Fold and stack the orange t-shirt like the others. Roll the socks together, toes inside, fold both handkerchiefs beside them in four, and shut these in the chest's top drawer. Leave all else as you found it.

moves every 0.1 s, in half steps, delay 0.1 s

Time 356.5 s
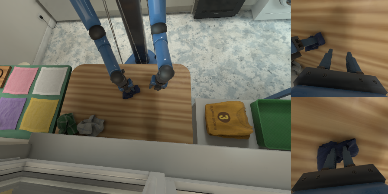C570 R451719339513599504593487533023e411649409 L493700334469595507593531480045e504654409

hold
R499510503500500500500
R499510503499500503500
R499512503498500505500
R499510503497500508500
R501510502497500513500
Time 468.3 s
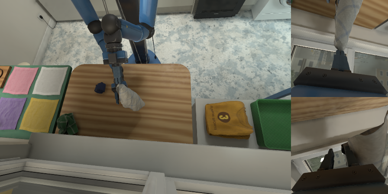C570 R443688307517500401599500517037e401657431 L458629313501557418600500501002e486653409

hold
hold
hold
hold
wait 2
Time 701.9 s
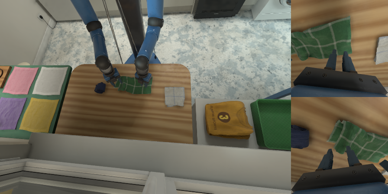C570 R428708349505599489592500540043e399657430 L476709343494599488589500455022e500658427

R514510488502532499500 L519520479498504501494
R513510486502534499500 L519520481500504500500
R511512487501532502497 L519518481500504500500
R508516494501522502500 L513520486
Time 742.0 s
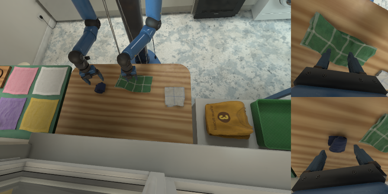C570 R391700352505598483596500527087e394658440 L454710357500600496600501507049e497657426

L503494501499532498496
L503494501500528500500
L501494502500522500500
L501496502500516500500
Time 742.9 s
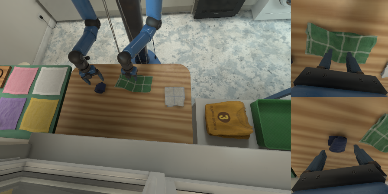C570 R391700352505598483596500527087e394658440 L455708357499600495598500478045e497657427

L499510498502502499500
L500520496
L501528493504504498500
L503534492506504499500
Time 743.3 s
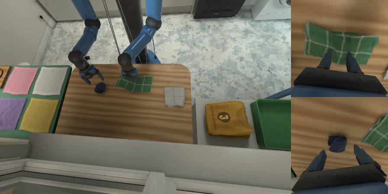C570 R391700352505598483596500527087e394658440 L455712356499600497597500477045e497657427

L503534492506504499500
L500530496
L500524500
L500518500
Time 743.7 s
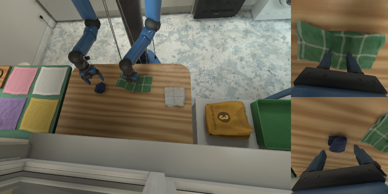C570 R391700352505599483596500527087e394658440 L455719355500600500597500475045e495657424

L500516500
L500510500
L500506500500500500497
hold
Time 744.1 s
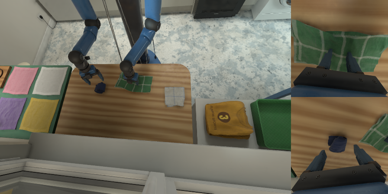C570 R391700352505598483596500527087e394658440 L455722355500600500597500475045e495657424

hold
hold
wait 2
L501502502500500500496
hold
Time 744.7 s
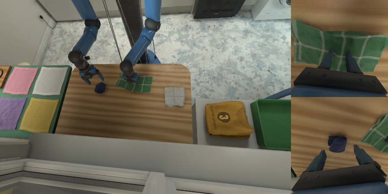C570 R391700352505598483596500527087e394658440 L455722355500600500597500475042e495657424

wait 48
L500502500500500500493
hold
hold
L501502502500500500504
L501502502500500500507
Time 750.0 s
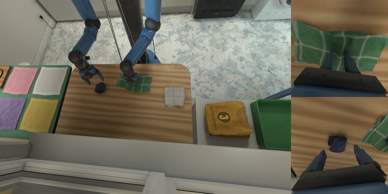C570 R391700352505598483596500527087e394658440 L455722355500600500597500475032e495657424

hold
L500502500502500499494
hold
L501502502500500500500
hold
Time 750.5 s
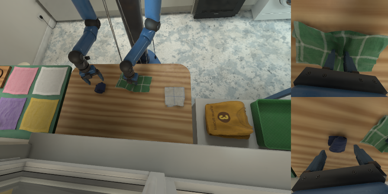C570 R391700352505598483596500527087e394658440 L455722355500600500597500475026e495657423

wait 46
L501502502500500500494
hold
hold
hold
hold
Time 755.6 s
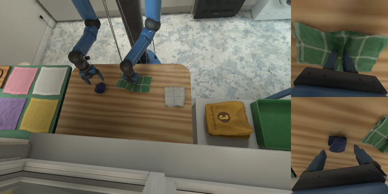C570 R391700352505598483596500527087e394658440 L455722355500600500597500475024e495657424

L500502500500500500497
hold
hold
L500502500502500499496
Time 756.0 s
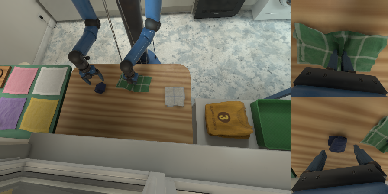C570 R391700352505598483596500527087e394658440 L455722355500600500597500475017e495657424

hold
hold
L501502502500500500495
hold
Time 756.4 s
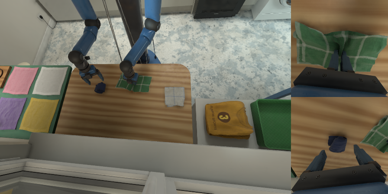C570 R391700352505598483596500527087e394658440 L455722355500600500597500475013e495657423

hold
L500502500500500500495
L501502502500500500495
hold
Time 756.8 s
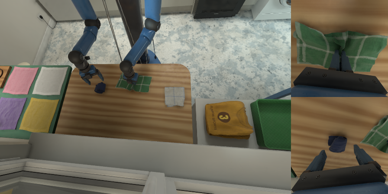C570 R391700352505598483596500527087e394658440 L455722355500600500597500475009e495657424

hold
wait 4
L502496499
L502490499
L501482497498500501500
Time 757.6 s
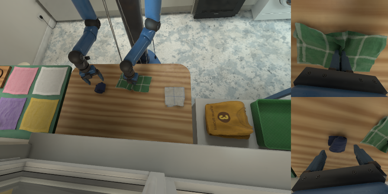C570 R391700352505598483596500527087e394658440 L455721355500600500597500475009e495657424

L501474497496502502500
L502470495496502500500
L502466495496502500500
L503464492496502502500
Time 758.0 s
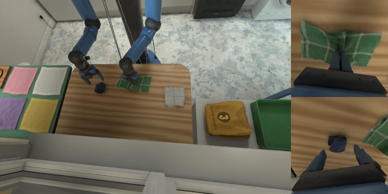C570 R391700352505598483596500527087e394658440 L455716354500600498596500474009e496657424

L503464489496504502500
L505464484497510499500
L510462479496518497500
L513462473494522496500
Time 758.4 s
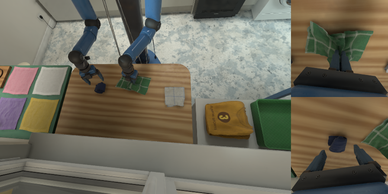C570 R391700352505598483596500527087e394658440 L456707351499600495595500468009e496657424

L513464469494526496500
L514464466494528496500
L514464466495526496500
L514464466495526496500
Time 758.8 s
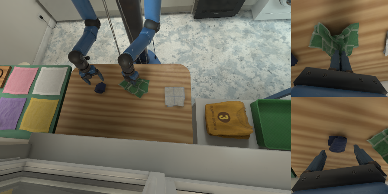C570 R391700352505598483596500527087e394658440 L459699344500600491586495450009e495656421

L516466465494528496500
L516468465494528496500
L517472464493526495500
L520478465493526495500
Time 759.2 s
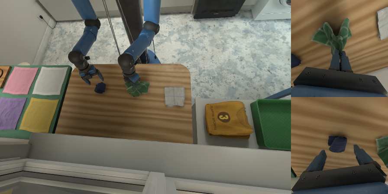C570 R391700352505598483596500527087e394658440 L463692336500599486574491433009e493655416

L522484464495528494500
L524490463495528494500
L524492463495528496500
L526492462495528496500
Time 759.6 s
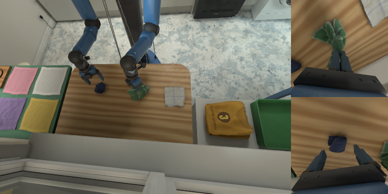C570 R391700352505598483596500527087e394658440 L467689328501598482558485420009e493654411

L526494462493528495500
L522494464493528495500
L521494467495526494500
L518494470495524496500
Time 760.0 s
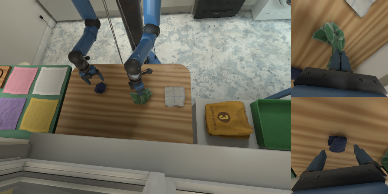C570 R391700352505598483596500527087e394658440 L473688320500598478538479410007e494653407

L518494473495520496500
L512496480496514497500
L509496486497508499500
L505498493
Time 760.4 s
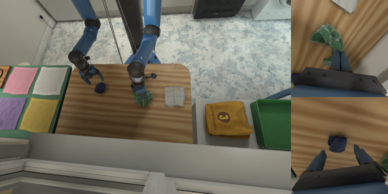C570 R391700352505599483596500527087e394658440 L476687315499597475525476406007e494652404

hold
L500498500500500500500
hold
hold
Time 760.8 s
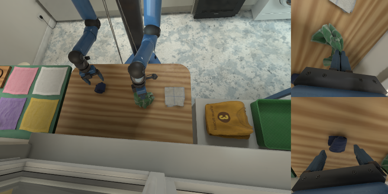C570 R391700352505598483596500527087e394658440 L476687314499597475524476406007e495652404

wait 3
R501498502 L497496504498498501500
R502496504497498499497 L496490506497494504500
R505494504495494498500 L495484507496490506500
R505492506495492498494 L493480508496484509500
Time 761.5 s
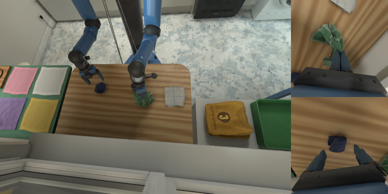C570 R391699352505598483596500528087e394658440 L476686315499596474527475407007e495652404

R506490508494490496500 L492474511493480513500
R507488510491490496497 L490470512492476515500
R509488509491490496500 L489468513492474515500
R509488509492488497497 L489468513491476514500
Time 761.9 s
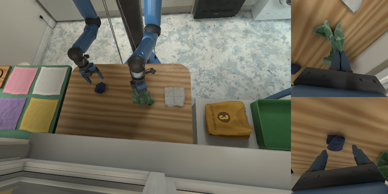C570 R393697354509597478594500534078e395658444 L474680317494595469542474413008e495653408

R509488509492488497500 L489468513491476514500
R509488509491488496497 L489468513492474515500
R507488510491488496500 L490468512492474515500
R510488511491488496500 L490468512491476514500
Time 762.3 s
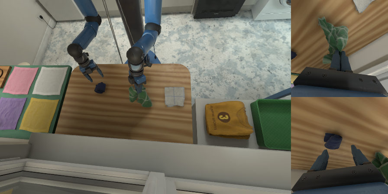C570 R395695356513595472590500543072e395658449 L472673320491592461561475425008e496655412

R512490510491488496500 L489470513491476514500
R514490506490488494500 L489472513492476515500
R518494504489484492500 L487474514490476516500
R521494502488482490497 L486476516489478514500
